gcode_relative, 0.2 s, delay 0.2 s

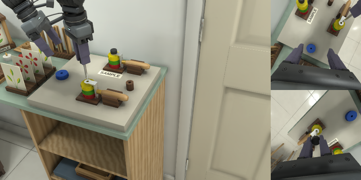R 351 -79 1054, -2 -2 -100, 52 85 -3, 24. L 406 85 1037, 12 -40 -91, -96 -29 0, 76. Base. Camera -272 -550 1514, 71 34 -62, 39 -92 -5

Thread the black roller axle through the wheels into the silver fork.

T1 G91 G1 X-0.2 Y-0.1 Z-11.6 A0.0 B0.0 C0.0 S0.0
